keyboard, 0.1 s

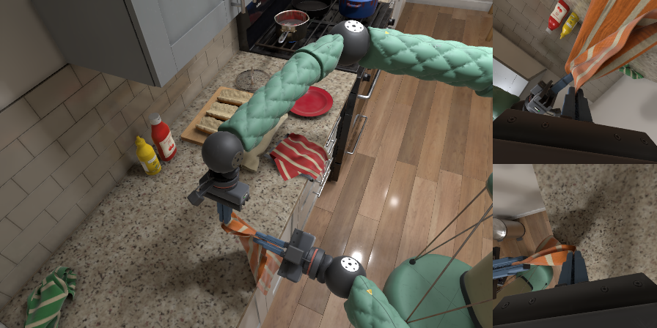R -111 695 412, -10 98 -17, -88 -1 48, 2. L -26 704 355, -88 0 48, -43 45 -79, 3. Base. Camera 1366, -6 76 64, 100 8 0

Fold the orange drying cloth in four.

R> d3 r14 w6 k1 x2 L> d4 r14 w8 k3 j1 x2
